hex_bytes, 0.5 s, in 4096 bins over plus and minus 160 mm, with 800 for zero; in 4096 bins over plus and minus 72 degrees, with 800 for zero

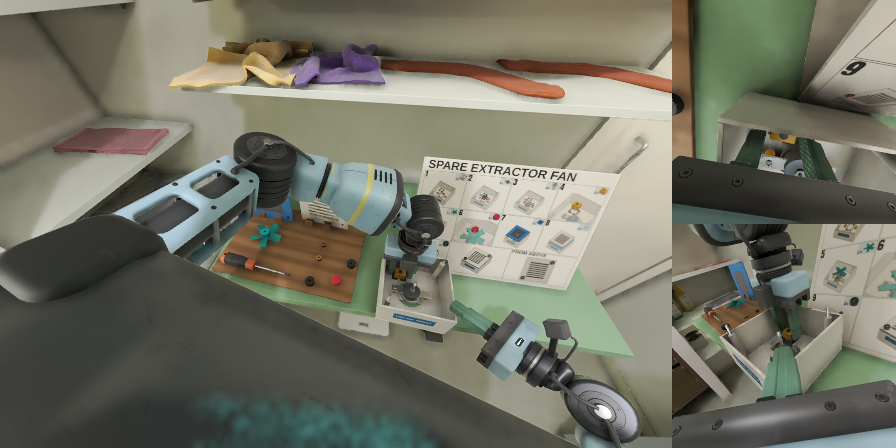R 256 469 185, -58 25 78, 80 0 60, 0. L 173 528 307, 0 100 0, 97 0 -25, 39. Base. Camera 1418, 0 74 67, 100 0 0

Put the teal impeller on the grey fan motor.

800800800800800800FFF80E80474C8068077F9A61800800800
